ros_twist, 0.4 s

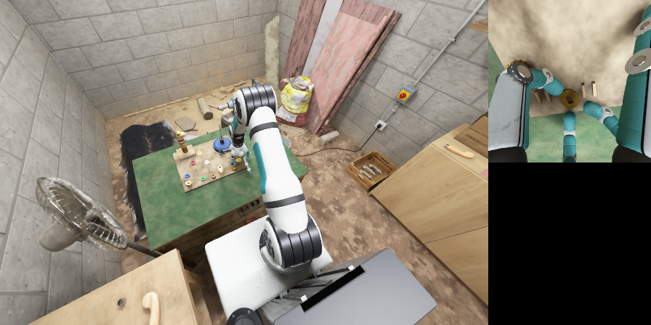R 617 -93 13, 0 0 -100, 45 -89 0, 39, tips 0 -27 132, 112 -36 130, 16 22 132, -16 22 132, -113 -37 129. Base. Camera 10 155 895, 53 -25 -81, -42 -91 0

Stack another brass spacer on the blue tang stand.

twist: {linear: {x: 0.001, y: 0.001, z: -0.005}, angular: {x: 0.00, y: 0.00, z: 0.00}}
gripper: {position: 0.025}
thumb: {thumb_x: 0.000, thumb_y: 0.012, thumb_z: -0.001}
index: {index_x: -0.004, index_y: 0.001, index_z: 0.004}
middle: {middle_x: -0.006, middle_y: -0.007, middle_z: 0.000}
ring: {ring_x: 0.006, ring_y: -0.007, ring_z: 0.000}
little: {little_x: 0.000, little_y: 0.000, little_z: 0.000}
cmd_vel: {linear: {x: 0.000, y: 0.000}, angular: {z: 0.000}}
